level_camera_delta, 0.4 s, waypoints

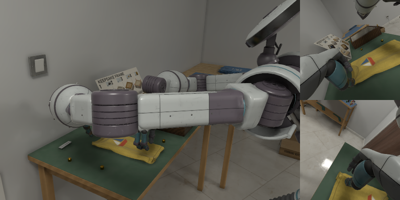R 7 544 952, 11 98 18, -53 21 -82, 25, tips 21 35 154, 30 80 155, 6 81 155. L -249 543 1054, 9 98 19, -39 21 -90, 25, tips 21 -35 153, 30 -80 154, 6 -81 154. Base. Camera 637, 1 34 94, 100 -3 0

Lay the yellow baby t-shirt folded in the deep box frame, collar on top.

R495490583489550515524t500487500i500512500m500512500 L543486468495451495525t500512500i500488500m500488500 B500500500
